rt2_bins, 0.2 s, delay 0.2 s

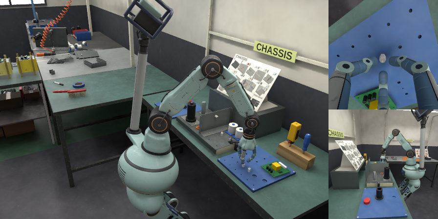R 367 -234 47, -1 1 -100, 86 51 0, 25, tips 0 -20 147, 18 10 147, -18 10 147. Base. Camera -565 -1111 961, 40 80 -45, 90 -45 0

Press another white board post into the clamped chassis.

0 128 128 123 128 128 126 209 128 128 128 128 128 128 128 128 128 128 128 128
